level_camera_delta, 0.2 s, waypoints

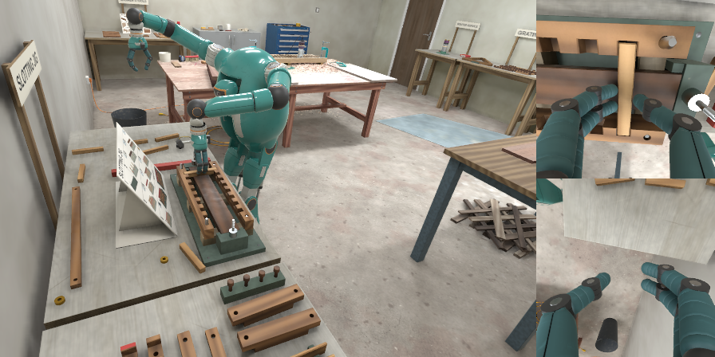R -618 398 1704, 1 100 0, -78 0 -63, 38, tips 0 -28 145, 12 27 147, -12 27 147. L -216 624 1104, 3 100 -4, -41 4 91, 18, tips 0 18 145, 12 -18 147, -12 -17 147. Base. Camera 721, 4 51 86, 100 -8 0

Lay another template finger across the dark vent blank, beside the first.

R500500500t500500500i500500500m500500500 L488467510500500501510t500505500i500495500m500495500 B500500500
